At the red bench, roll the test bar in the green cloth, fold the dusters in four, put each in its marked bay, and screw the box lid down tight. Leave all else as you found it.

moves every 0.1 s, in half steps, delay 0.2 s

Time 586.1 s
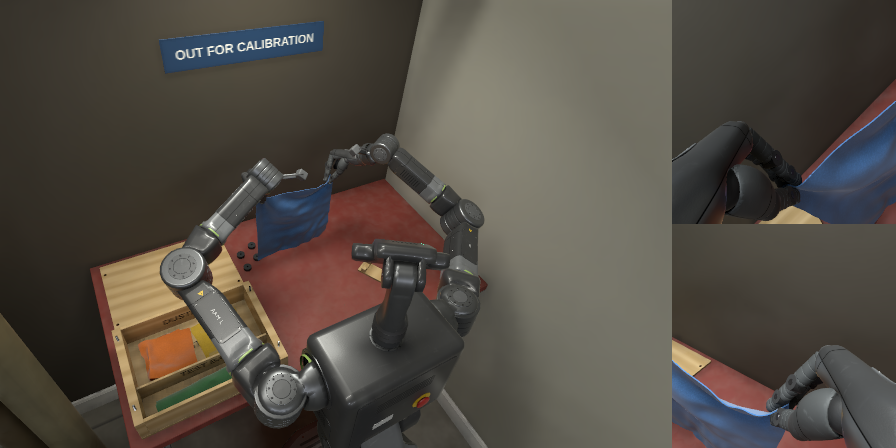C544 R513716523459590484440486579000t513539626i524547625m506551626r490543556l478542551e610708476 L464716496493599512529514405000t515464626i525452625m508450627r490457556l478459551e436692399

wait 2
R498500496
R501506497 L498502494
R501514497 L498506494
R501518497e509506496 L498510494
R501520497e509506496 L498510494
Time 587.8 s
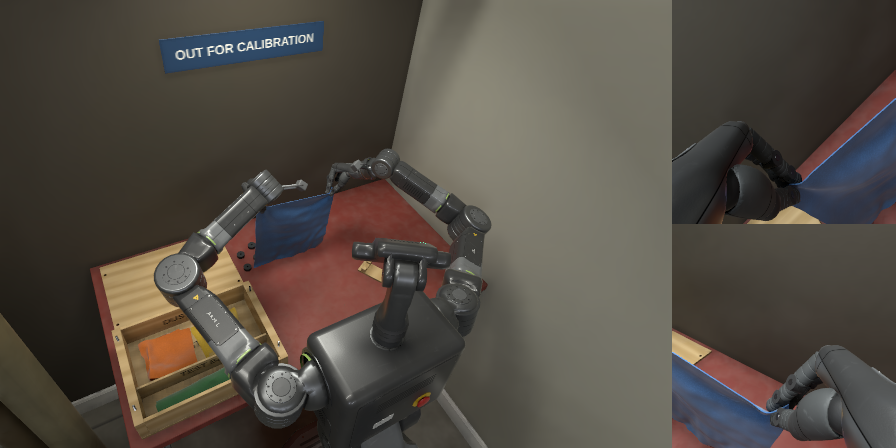C544 R515727521458590485440486579000t513539626i524547625m506551626r490543556l478542551e616712473 L464723492492599513530514406000t515464626i525452625m508450627r490457556l478459551e433695397

R514506472 L514508472
R515510470 L515510470
R515510468 L515512468
R515512470 L515514468
R515516470 L515516468
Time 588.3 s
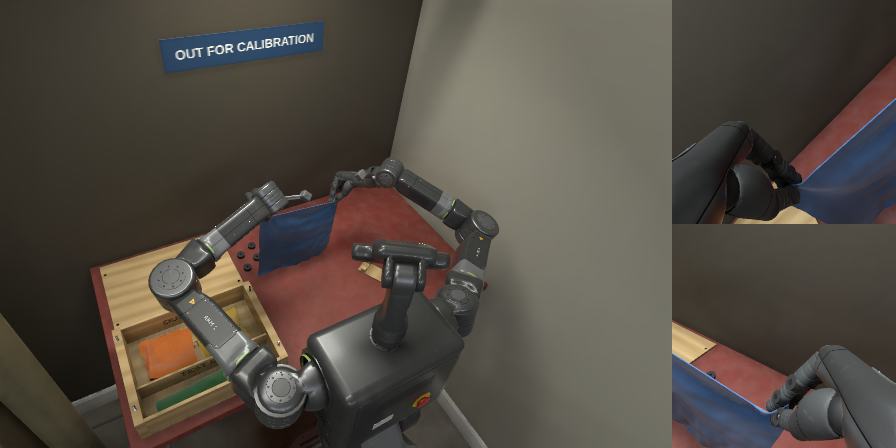C544 R519731515458590485440486579000t513539626i524547625m506551626r490543556l478542551e622714471 L468727486492599512530514406000t515464626i525452625m508450627r490457556l478459551e430697394

R515518470 L515516470
R515520468 L514520470
R515522470 L514524470
R514524470 L514526470
R514528470 L514526470e492506490
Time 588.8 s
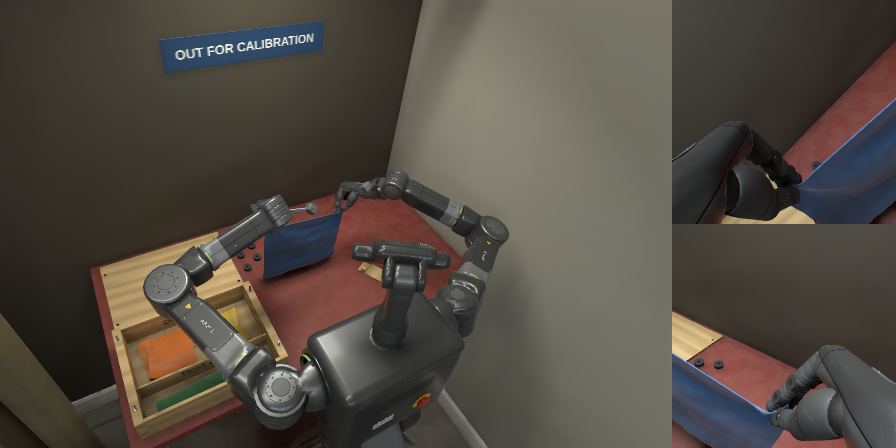C544 R523736508458590485440486579000t513539626i524547625m506551626r490543556l478542551e629716467 L472732479492599513530514406000t515464626i525452625m508450627r490457556l478459551e428699392

R514528472 L514528470
R514530472 L514530470
R514528472 L514530470
R514528470 L514530470
R515528470 L514528470
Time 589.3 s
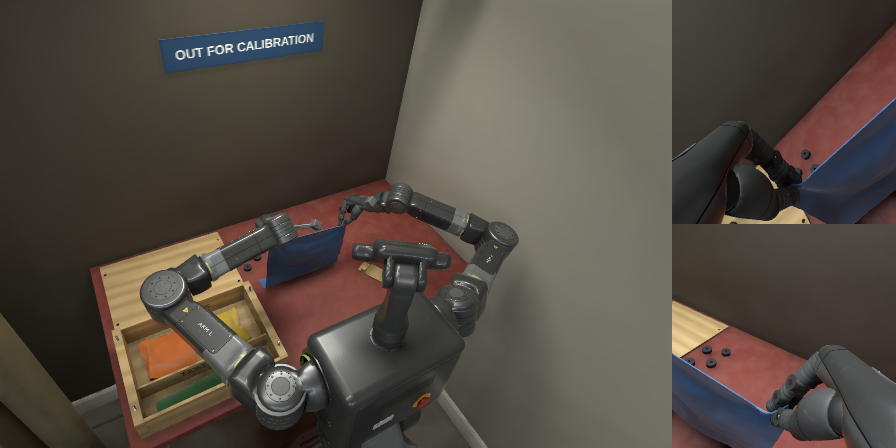C544 R527744501458590485440486579000t513539626i524547625m506551626r490543556l478542551e635717463 L475740472492599512530514406000t515464626i525452625m508450627r490457556l478459551e426702390

R515530470 L515530470
R515530470 L515530470
R515530470 L515530470
R514528470 L514528470
R514528470 L514528470
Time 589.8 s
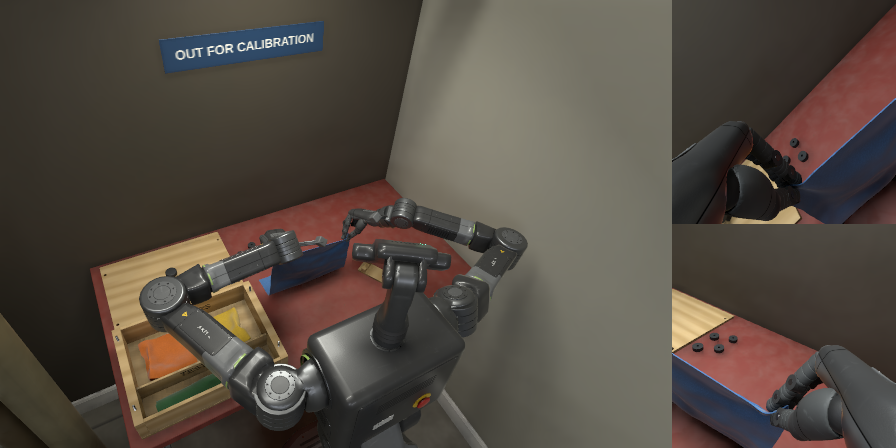C544 R531752494458590485440486579000t513539626i524547625m506551626r490543556l478542551e641718459 L479748465492599512530514406000t515464626i525452625m508450627r490457556l478459551e425706389

R514528470 L513528473e500510500
R514528472 L513528473
R513526475 L513526473
R511524474 L513528473
R511524476 L511526476
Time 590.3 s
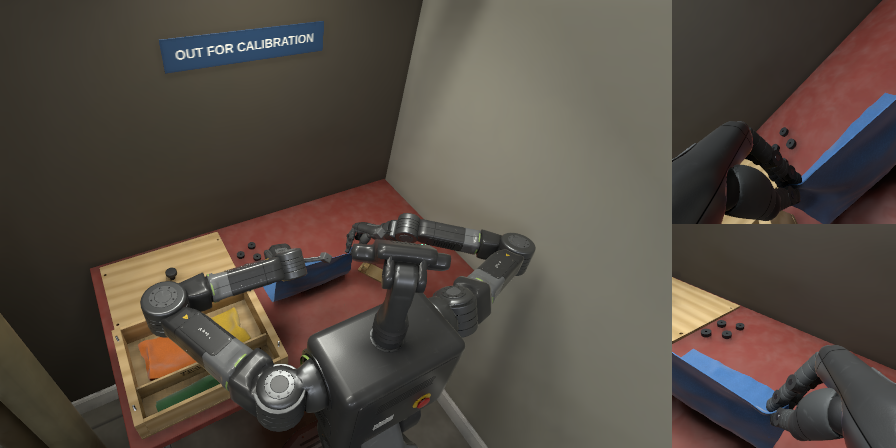C544 R535760487458590485440486579000t513539626i524547625m506551626r490543556l478542551e646718454 L483756458492599512530514406000t515464626i525452625m508450627r490457556l478459551e425710389

R511524476 L511524476
R512524477 L512522477
R510520478 L510522478
R509520481 L509520481
R506516484 L506516482
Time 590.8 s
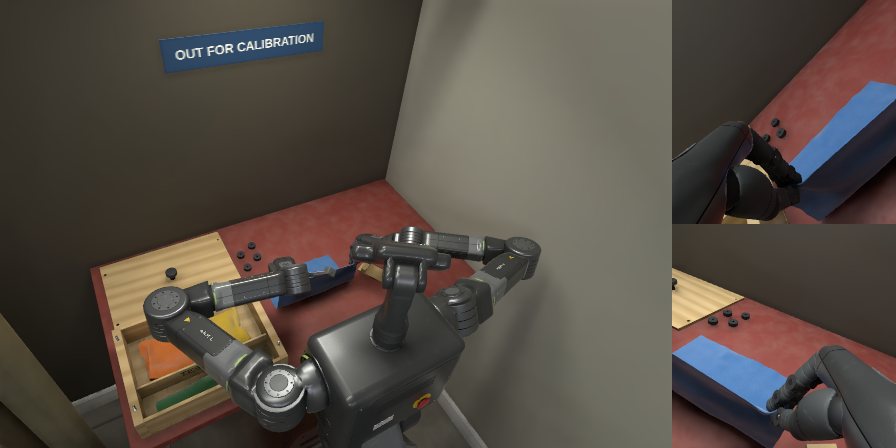C544 R538767481458590485440486579000t513539626i524547625m506551626r490543556l478542551e649718451 L486762452492599512530514406000t515464626i525452625m508450627r490457556l478459551e425715389

R503510488 L503510488
hold
hold
hold
hold
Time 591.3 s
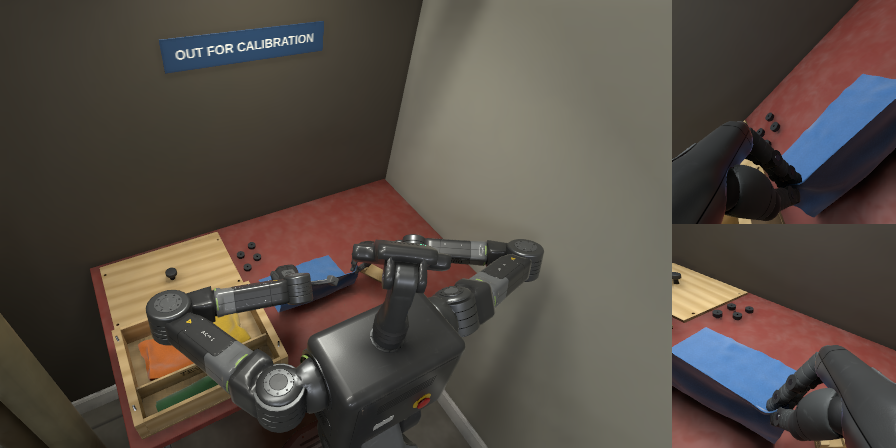C544 R540770478458590485440486579000t513539626i524547625m506551626r490543556l478542551e650718450 L488766449492599512530514406000t515464626i525452625m508450627r490457556l478459551e426718389

hold
R498498501 L498500501
hold
R498498501
hold
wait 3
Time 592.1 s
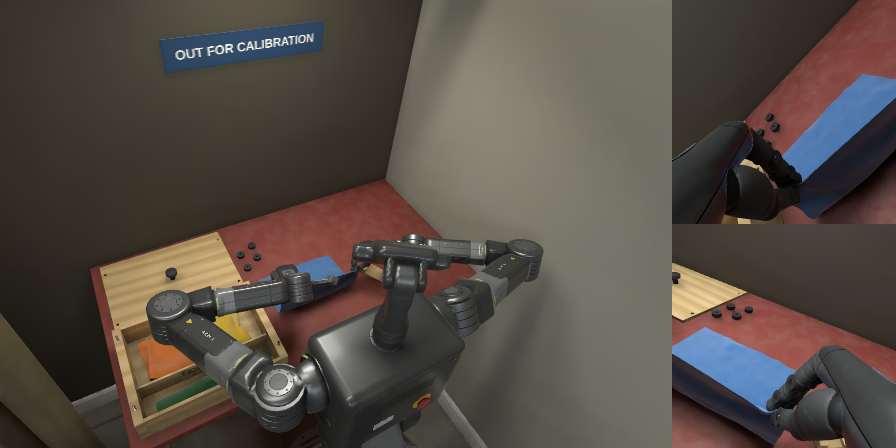C544 R540770478458590485440486579000t513539626i524547625m506551626r490543556l478542551e650718450 L488766449492599512530514406000t515464626i525452625m508450627r490457556l478459551e426718389

R496498502 L494498502
R492500506 L490498508
R489500509499500498500 L487500514e497490497
R489498509 L485502515
R488498512499500498500 L483502516497500499500
R488498512 L485502515
R486500513499500498500 L484502518
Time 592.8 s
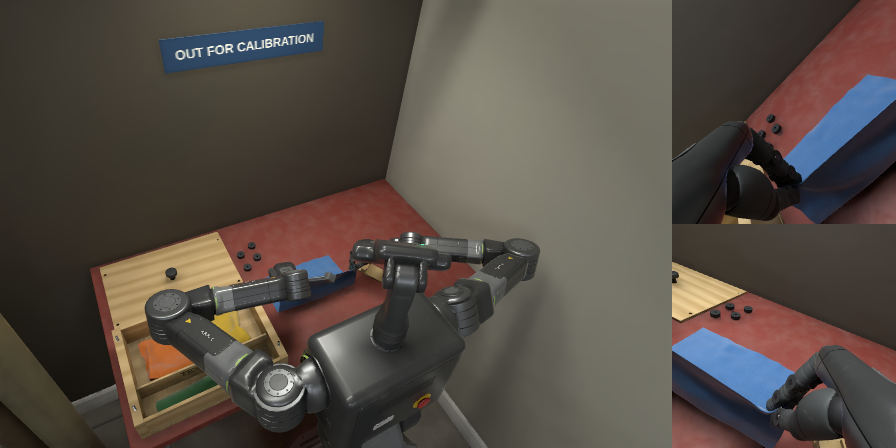C544 R538771480459590484440487579000t513539626i524547625m506551626r490543556l478542551e648719451 L486767452492599512530514406000t515464626i525452625m508450627r490457556l478459551e425717388

R487500514 L484502518
R485502515499500498500 L483504520499500498500
R483502516499500498500 L481504521497500499500
R482504519498500496500e478504520 L481506523496500500500
R481504521498500494500 L481506523496500500500
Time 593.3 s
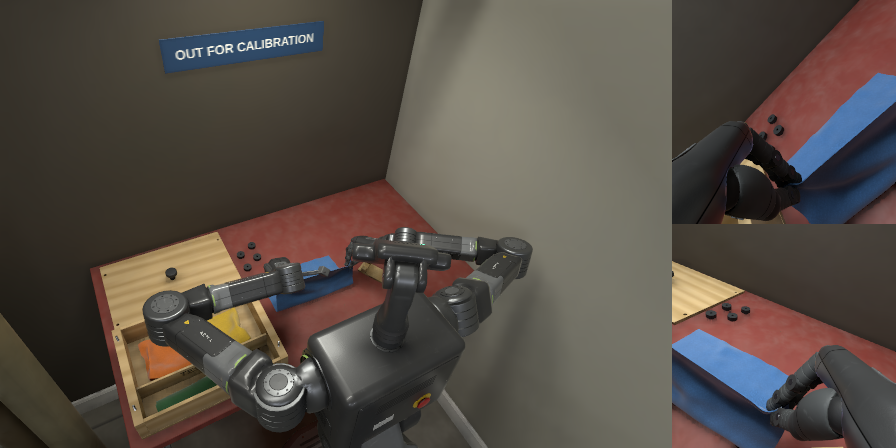C544 R535771484460590483440488579000t513539626i524547625m506551626r490543556l478542551e645722455 L482768457493599510530512405000t515464626i525452625m508450627r490457556l478459551e425717387

R481506523498500494500 L481508523495502498500
R481508521496500495500 L479510522495502498500
R481510521496500495500 L481514521495500498500e501496502
R479510522498500494500 L481514523495500498500
R481512523498500494500 L481514523495500498500
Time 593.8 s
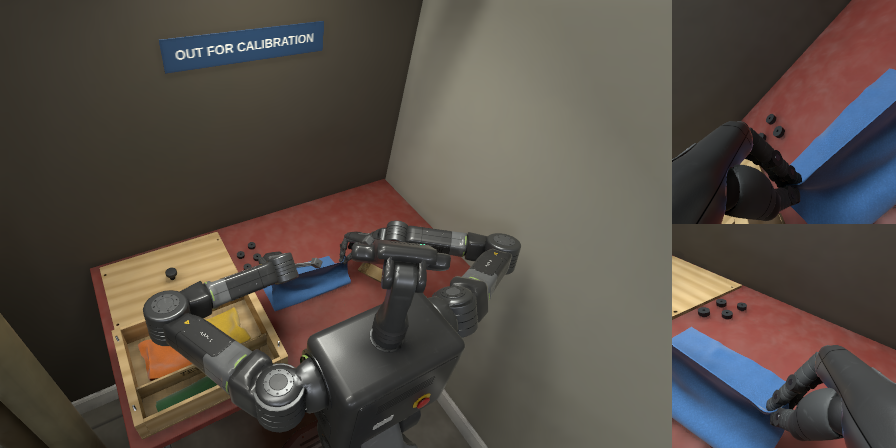C544 R530773490464591481439493579000t513539626i524547625m506551626r490543556l478542551e638724460 L477770463494600505530507405000t515464626i525452625m508450627r490457556l478459551e425717388

R481516523497502493500 L483518520495500498500
R483516520495502493500 L484520520494500496500
R482516519495500493500 L484520518492500497500
R484516518497500493500 L484522518492500497500
R485516517497500493500 L485522517493500499500
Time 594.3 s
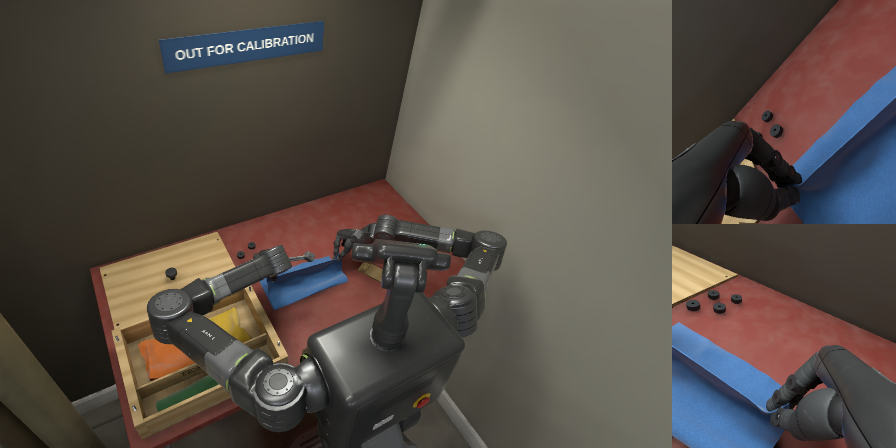C544 R525778496469592477439499579000t513539626i524547625m506551626r490543556l478542551e630726464 L473776470496600500530501405000t515464626i525452625m508450627r490457556l478459551e426718389

R489516515497500493500 L487522516493500499500
R488518514495500493500 L488522514493500499500
R489518511495500493500 L490522513495500498500
R491516510497500493500 L491520510495500498500
R492514508498500494500 L492518508495500498500
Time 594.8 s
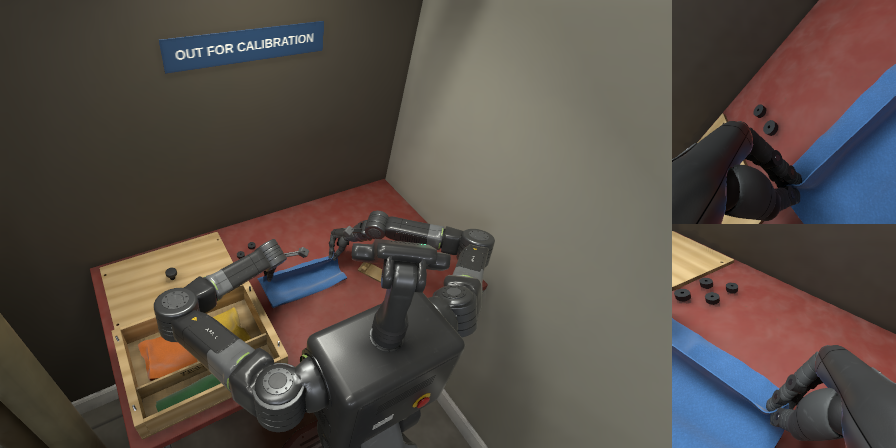C544 R522783501475593473439506579000t513539626i524547625m506551626r490543556l478542551e623729468 L470782474498600492530493405000t515464626i525452625m508450627r490457556l478459551e429720392

R494514507498500496500 L494518507497500497500
R494514507498500496500 L496516506497500499500
R495512504498500496500 L495514504497500499500
R495510504498502496500 L495512504497500499500
R497508503498500496500 L495510504497500499500e505496507
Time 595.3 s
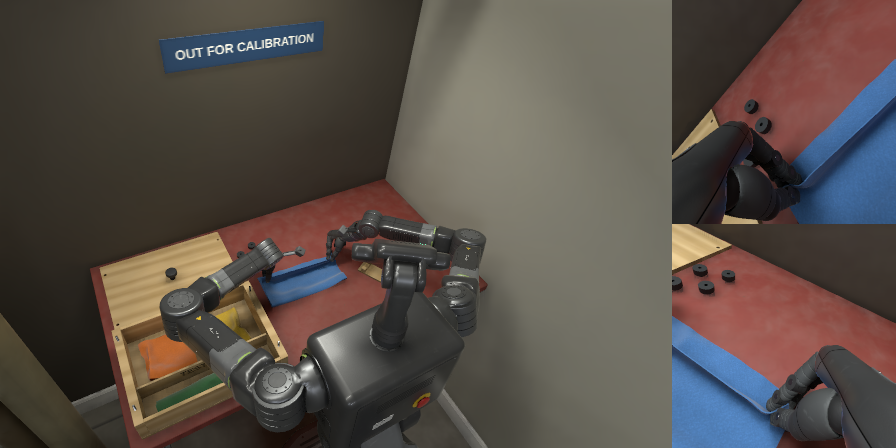C544 R520787504479593470439511579000t513539626i524547625m506551626r490543556l478542551e618730469 L468787477500599488530489405000t515464626i525452625m508450627r490457556l478459551e431723394

R498504501499500498500 L498506501e505496507
hold
hold
hold
hold
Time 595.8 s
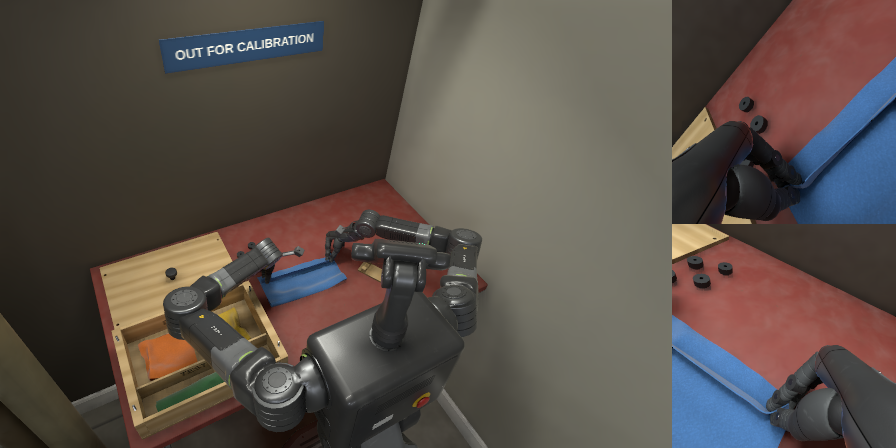C544 R520790505481593469440514579000t513539626i524547625m506551626r490543556l478542551e616731470 L467790478501599486529486405000t515464626i525452625m508450627r490457556l478459551e432723395

hold
hold
L500496496
hold
R500496496
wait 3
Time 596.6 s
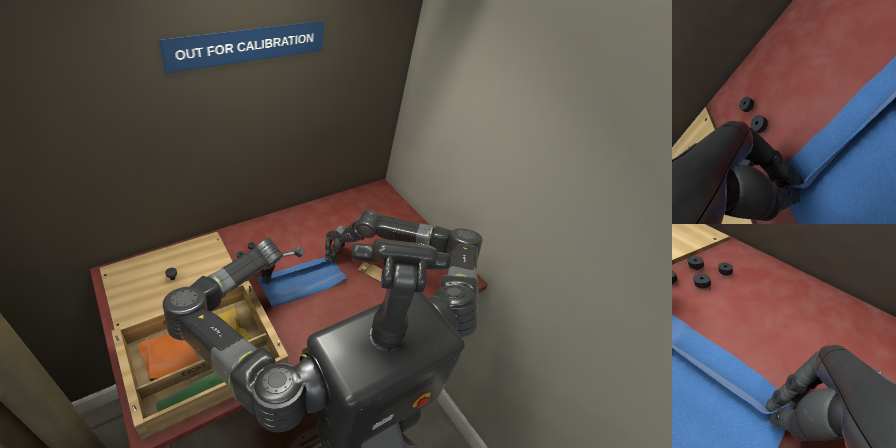C544 R520790504481593469440514579000t513539626i524547625m506551626r490543556l478542551e616731470 L468790478501599486529487405000t515464626i525452625m508450627r490457556l478459551e432723395

L499498498
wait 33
R498498501496500495500 L497498499495500498500
R496498502490500491500 L496498502488500497500
R494496502486500488500 L497498503482500494500
R494496502486498487500 L497498503480500493500
R497498503485498485500 L497498503480500493500
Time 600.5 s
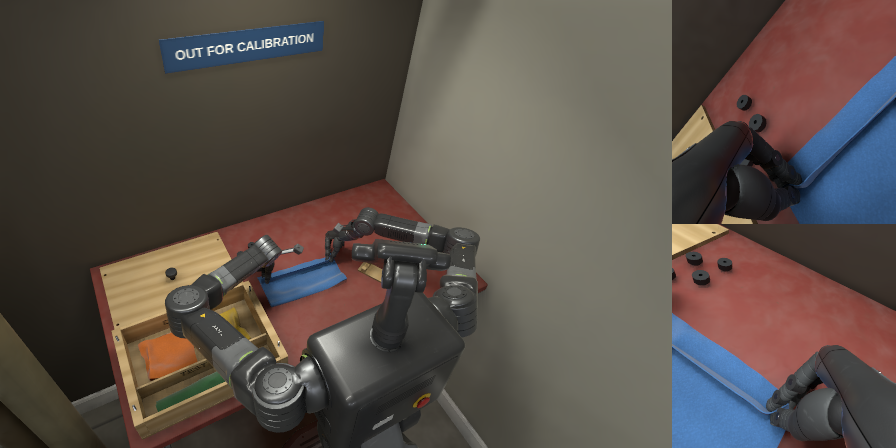C544 R520790505484592465441520578000t513539626i524547625m506551626r490543556l478542551e615731471 L467790478502598481529481406000t515464626i525452625m508450627r490457556l478459551e433723396

R495498504482498484500 L495498504478500494500
R495498504482500484500 L497498503477500492500
R495496504485500485500 L497498503480500493500
R496496502487500486500 L496500502482500494500
R498498501489500489500 L497500499485500495500
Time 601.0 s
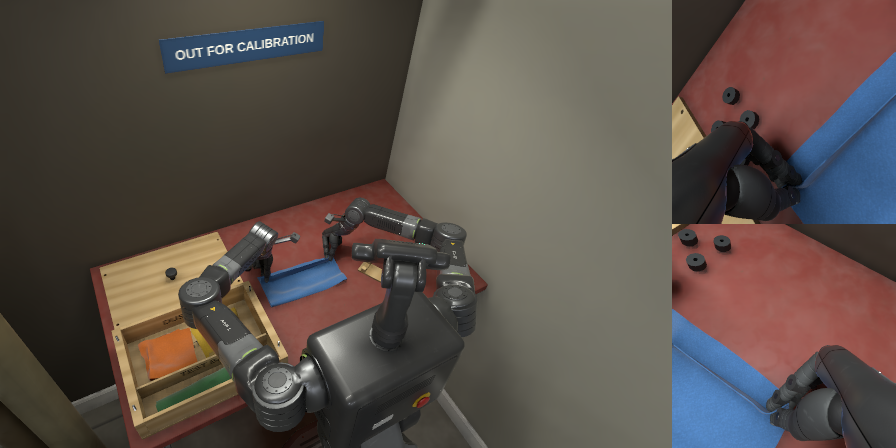C544 R519789506497587451444539573000t513539626i524547625m506551626r490543556l478542551e605730474 L467790479509592462527461412000t515464626i525452625m508450626r490457556l478459551e439722402

L499498498
hold
hold
hold
R499498498499500498500
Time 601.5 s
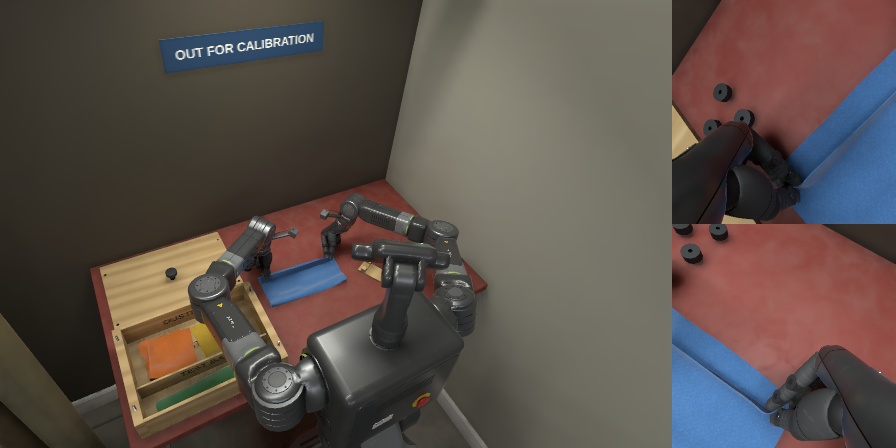C544 R519789506502584446446547570000t514539625i524547625m506551626r490543556l478542551e599729475 L467790479511588454526453416000t515464626i525452625m508450626r490457556l478459551e444723406

hold
hold
hold
hold
hold
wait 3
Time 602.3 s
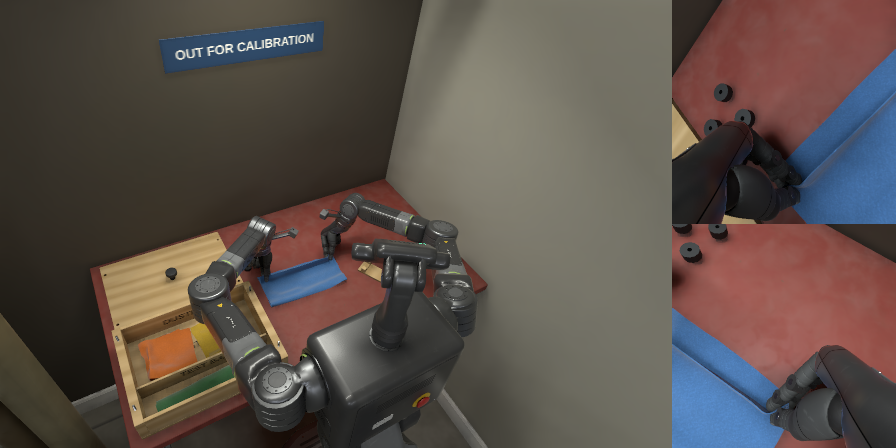C544 R519789506502584445447547570000t514539625i524547625m506551626r490543556l478542551e598729475 L467790479511588454526453416000t515464626i525452625m508450626r490457556l478459551e444723406

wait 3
R498494496505498502500t503518493i497493497m500493496r500500501 L499496498503500501500m498509495
R499492498509498505500t502510496i499500500m500499498r500500503l500499501 L499494498507500501500t501488496i499499500m498501497r500501502l500500501
R500494500512500508500t502496498i500511501m500509499r500499504l501498505 L497494499512500503500t500500498i500490501m499491499r500502506l501501503
R498496501514500512500t501490499i500513500m500514500r500499506l501498508e524498496 L496496500516500506500t500508499i499488500m500485500r500502509l501502507
R496496502516500513500t501488499i500516500m500513500r500499504 L494496502518500506500t500510499i500484500m500485500
R493494505516500513500t500491501i500511500m500507501 L495496504519500505500t500508500i499489500m500492500r500500504
R492494508514500512500r500500502l500500502 L494494507518500506500r500500502l500500502
